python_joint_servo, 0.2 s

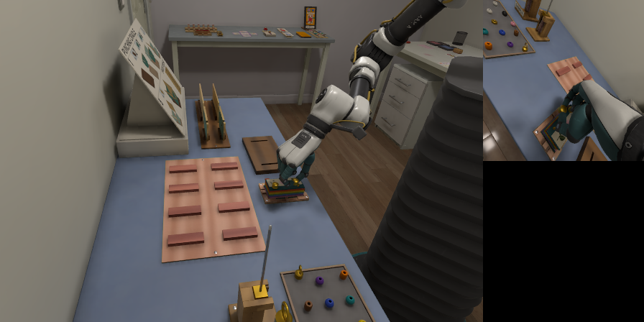R joints -32 33 115 2 -51 45, 299 -387 825, 0 0 -100, 94 -35 0, 5, tips 17 32 106, 18 59 108, 7 44 68, -10 41 60, -22 40 54. Torso joints 435. Base. Camera 892 -176 1310, -70 -44 -57, -56 82 5
arm.servo_j([-0.550, 0.578, 2.000, 0.039, -0.883, 0.786])
arm.gripper.move(0.005)
arm.move_thumb(0.017, 0.032, 0.106)
arm.move_index(0.018, 0.059, 0.108)
arm.move_middle(0.007, 0.044, 0.068)
arm.move_ring(-0.010, 0.041, 0.060)
arm.move_little(-0.022, 0.040, 0.054)
torso.move(0.435)
base.move(0.000, 0.000, 0.000)

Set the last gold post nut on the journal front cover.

arm.servo_j([-0.656, 0.622, 2.029, -0.006, -0.826, 0.879])
arm.gripper.move(0.002)
arm.move_thumb(0.017, 0.033, 0.106)
arm.move_index(0.019, 0.056, 0.106)
arm.move_middle(0.007, 0.044, 0.067)
arm.move_ring(-0.010, 0.042, 0.059)
arm.move_little(-0.021, 0.040, 0.054)
